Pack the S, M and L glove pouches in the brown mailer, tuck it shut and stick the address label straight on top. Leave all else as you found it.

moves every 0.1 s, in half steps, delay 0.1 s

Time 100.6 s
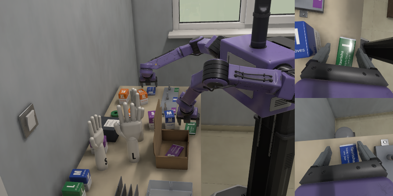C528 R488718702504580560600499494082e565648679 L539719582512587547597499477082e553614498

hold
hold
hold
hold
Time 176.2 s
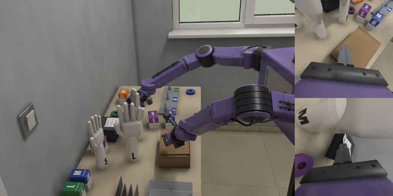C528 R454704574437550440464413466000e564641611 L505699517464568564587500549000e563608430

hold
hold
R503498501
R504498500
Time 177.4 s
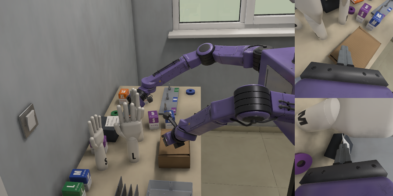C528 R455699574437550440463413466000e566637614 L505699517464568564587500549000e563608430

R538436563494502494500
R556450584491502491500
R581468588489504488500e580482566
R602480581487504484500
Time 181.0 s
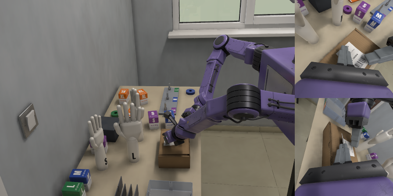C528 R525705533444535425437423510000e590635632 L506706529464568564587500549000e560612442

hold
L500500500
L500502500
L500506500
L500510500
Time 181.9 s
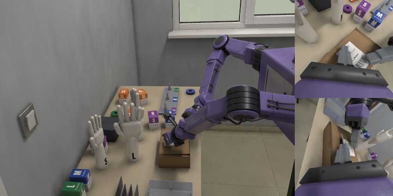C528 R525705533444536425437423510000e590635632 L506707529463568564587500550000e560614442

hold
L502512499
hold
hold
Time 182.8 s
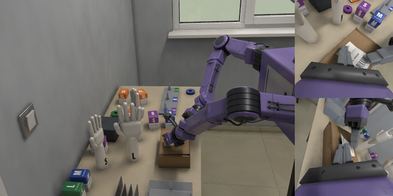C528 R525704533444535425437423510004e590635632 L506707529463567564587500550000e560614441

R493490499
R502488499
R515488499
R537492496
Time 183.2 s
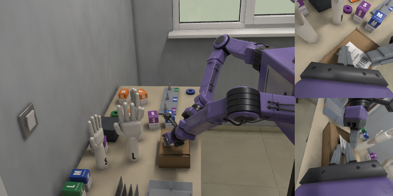C528 R525703533444535425438423510015e592635632 L506707529463567564587500550000e560614441

R552494495
R551482498499500498503 L501508502
R532456505 L502502504
R511430521500498500515 L503498519
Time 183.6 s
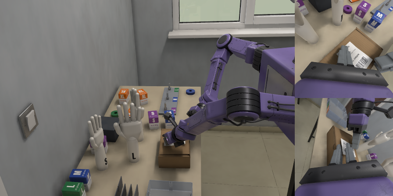C528 R532701532444536425437423510018e599635635 L506707529463567564587500550000e560614441

R498412542 L507498544
R490404562498498501512 L509502552
R489402574 L508508541
R489406569498500501507 L504512520
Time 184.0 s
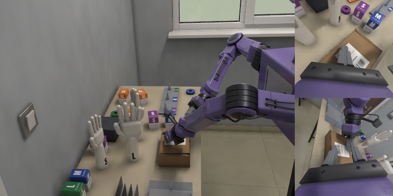C528 R532686542444536425437423510043e619637638 L507707536464568564587500549000e560614448

R492420557
R492444540 L502508499
R493470524 L504500498
L520496499
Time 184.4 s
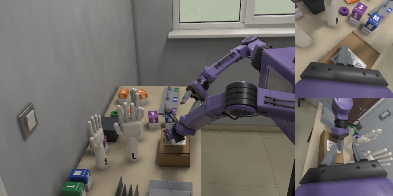C528 R531675549444535425438423510050e630640637 L508707537463568564587500550000e560614449

R497496506 L546496496
L555500493
R502498499500500500500 L544510493
L522514495
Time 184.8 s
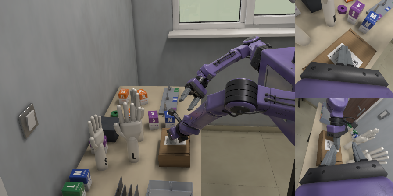C528 R531674550444535425438423510050e630640637 L514707536463568564587500550000e561610448

L508516498
L502510499
L501502497
L498498479
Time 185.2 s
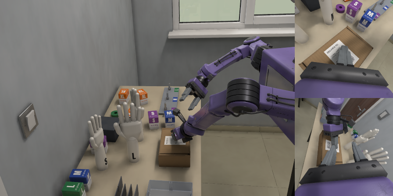C528 R531675550444535425437423510050e630640637 L516707536463568564587500550000e561610447

L494498451
L491502441
L495510453
L498514476
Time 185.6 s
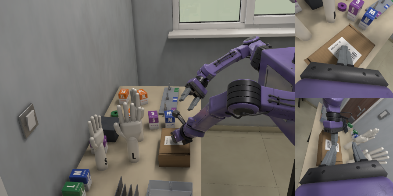C528 R531675550444535425437423510050e630640637 L515707529463568564587500550000e561610440

hold
L502510499
L503500501
L519496497
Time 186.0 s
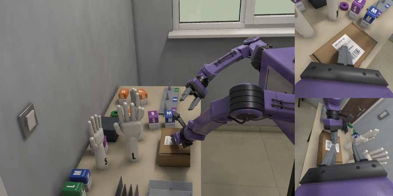C528 R531674550444535425437423510050e630640637 L515707527463567564587500550000e561611439

L545494494
L554500494e508476502
L541510496
L522516499
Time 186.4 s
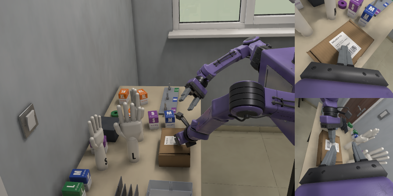C528 R531675550444535425437423510050e630640637 L521706527463568564587500550000e562607439

hold
L503512501
L500502504
L502496521
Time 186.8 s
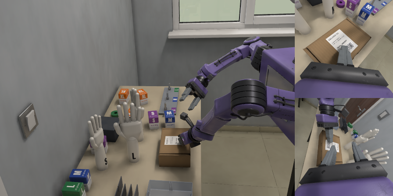C528 R531674550444535425437423510050e630641637 L522707526463567564587501550000e562608439

L504496550
L505502561
L505512547
L503516523
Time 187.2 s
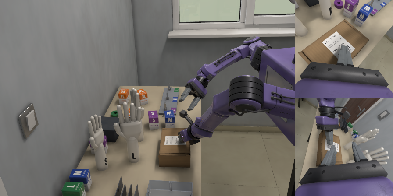C528 R531675550444535425437423510050e630641637 L523706534464568564587500550000e562607446

L503518505
L502516499
hold
hold
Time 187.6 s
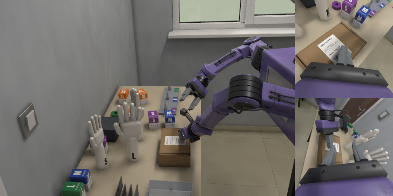C528 R531674550444535425437423510050e630640637 L523707535463567564587500550000e562608447

hold
hold
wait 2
R494502501
hold
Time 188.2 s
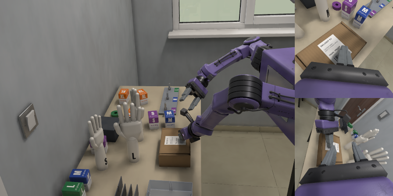C528 R531674550444535425437423510050e630641637 L523707535463567564587501550000e562608447

R494502501
hold
hold
hold
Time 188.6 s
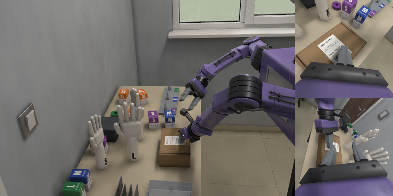C528 R531675550444535425437423510050e630640637 L523707535463567564587501550000e562608447

L503490494498500496510
L509462486498500496522
L519438467
L533422446500500500518
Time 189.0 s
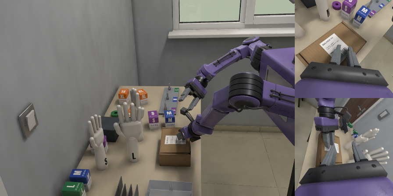C528 R530675550444535425437423510050e630641637 L525701532464568564587500550036e564603445

L544420429
L546422425500502500510
L539434434
L531446447
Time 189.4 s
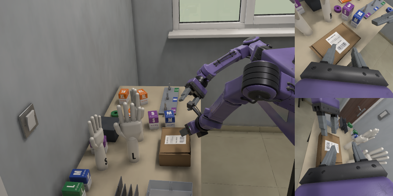C528 R530675550444535425437423510050e630641637 L532689521464568564587500549050e571591434

L521466466
hold
hold
hold
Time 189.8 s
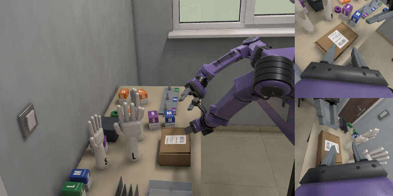C528 R530675550444535425437423510050e630641637 L534686518464568564587500549050e574587429

hold
hold
R500500500
hold
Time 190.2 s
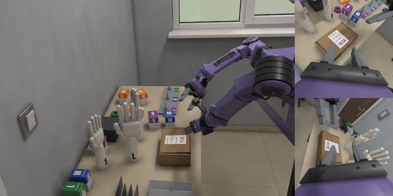C528 R530675550444535425437423510050e630640637 L534686518464568564587500549050e574587429

hold
hold
hold
hold
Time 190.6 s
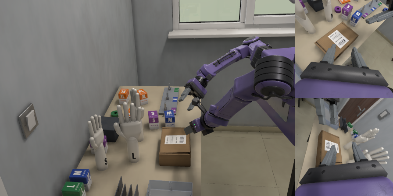C528 R530675550444535425437423510050e630640637 L534686518464568564587500549050e574587429

done
